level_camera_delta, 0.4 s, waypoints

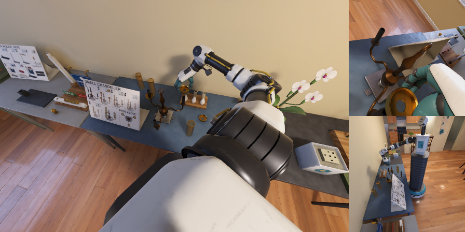R 60 542 549, 0 100 0, -97 0 -25, 53, tips 15 11 124, 24 80 125, 7 79 125, -10 43 56, -22 42 51. Base. Head -44 57. Camera 1547, 0 84 54, 100 0 0

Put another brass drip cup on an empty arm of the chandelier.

R499577500500500500486t501516498i498493500m500492499r500500500l501499500 B500500500
